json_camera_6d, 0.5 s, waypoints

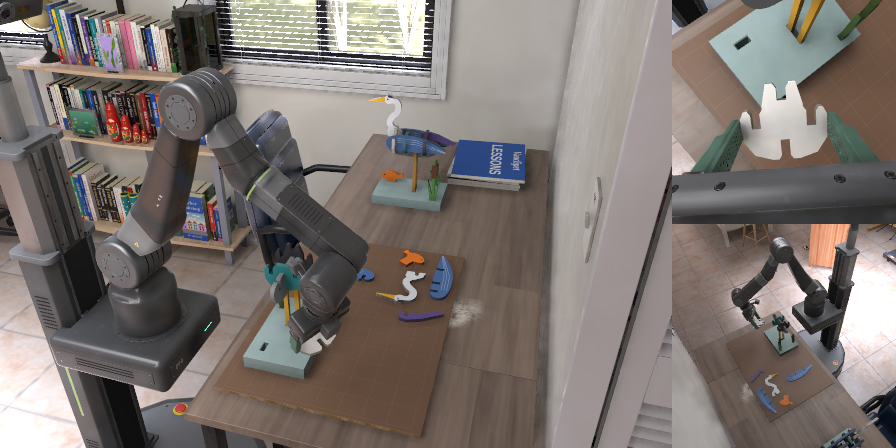R -42 217 1197, -12 53 84, 78 -48 42, 83. Base. Camera 952, -3 -85 -52
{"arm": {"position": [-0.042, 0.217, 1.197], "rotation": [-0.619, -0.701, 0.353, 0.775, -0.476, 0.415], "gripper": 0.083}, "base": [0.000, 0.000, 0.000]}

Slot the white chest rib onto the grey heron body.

{"arm": {"position": [-0.096, 0.131, 1.174], "rotation": [-0.369, -0.929, 0.000, 0.928, -0.369, 0.054], "gripper": 0.073}, "base": [0.000, 0.000, 0.000]}
